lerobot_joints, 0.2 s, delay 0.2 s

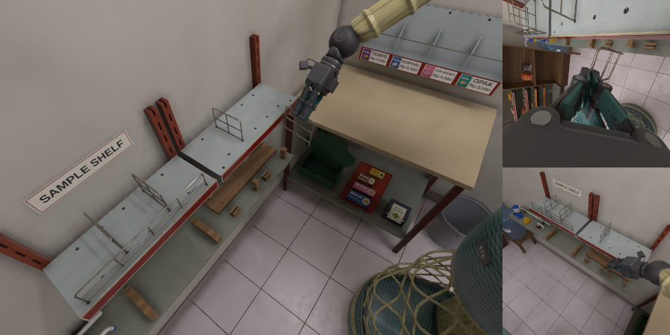R joints 166 37 -2 118 19 -32 -1, 682 -290 409, 37 62 -69, -35 -59 -73, 2. Torso joints 627. Base. Camera 617 352 951, 22 -58 -79, -96 -29 -6
{"j1.pos": 165.9, "j2.pos": 37.0, "j3.pos": -1.9, "j4.pos": 117.6, "j5.pos": 18.7, "j6.pos": -31.8, "j7.pos": -0.9, "grip.pos": 2, "t1.pos": 626.5, "forward.pos": 0.0, "left.pos": 0.0, "turn_left.pos": 0.0}

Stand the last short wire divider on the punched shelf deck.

{"j1.pos": 164.2, "j2.pos": 34.6, "j3.pos": 1.5, "j4.pos": 106.9, "j5.pos": 15.4, "j6.pos": -49.1, "j7.pos": -1.9, "grip.pos": 0, "t1.pos": 626.7, "forward.pos": 0.0, "left.pos": 0.0, "turn_left.pos": 0.0}
